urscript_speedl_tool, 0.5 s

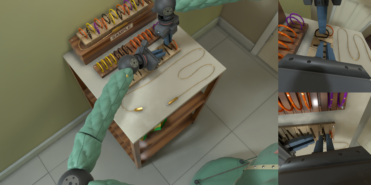R 111 956 697, 13 98 -12, 67 0 74, 11. L 81 980 649, 70 43 57, 63 0 -78, 10. Camera 1017, -2 91 42, 100 2 0

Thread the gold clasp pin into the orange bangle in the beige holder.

speedl(in_tool([-0.050, -0.039, -0.033, -0.02, 0.03, -0.26]), a=5) # right
rq_move(229) # right
speedl(in_tool([0.000, 0.000, 0.000, 0.00, 0.00, 0.00]), a=5) # left
rq_move(232) # left
